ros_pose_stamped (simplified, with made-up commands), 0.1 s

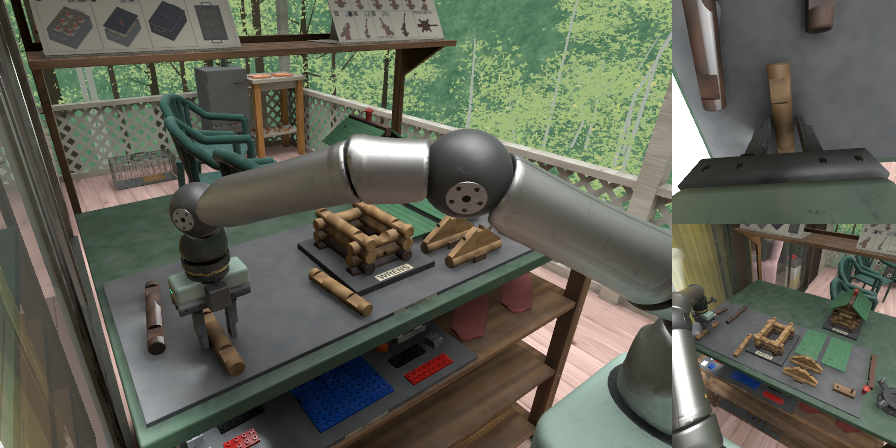R 508 500 32, -1 0 -100, 1 -100 0, 37. Camera -55 643 504, 75 -50 -44, -55 -83 0
pose: {position: {x: 0.5084, y: 0.5001, z: 0.0318}, orientation: {x: -1.000, y: -0.003, z: 0.005, w: 0.000}}
gripper: {position: 0.0371}

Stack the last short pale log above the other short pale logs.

pose: {position: {x: 0.5076, y: 0.5006, z: 0.0248}, orientation: {x: -1.000, y: -0.003, z: 0.004, w: 0.001}}
